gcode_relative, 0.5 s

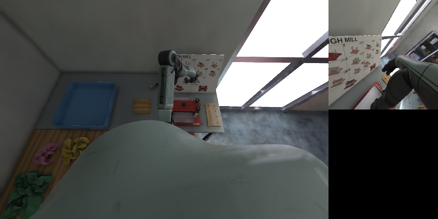R 547 -322 1060, 4 -1 -100, -8 -100 0, 99, tips 19 -3 149, 30 115 150, 8 115 150, -13 49 80. Base. Camera 89 -21 1699, 43 -16 -89, -34 -94 0

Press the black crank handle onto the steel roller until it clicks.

G91 G1 X114.3 Y77.1 Z56.6 A-0.1 B-3.0 C12.7 S99.1
M100 (base) 0.2 0.0 0.0
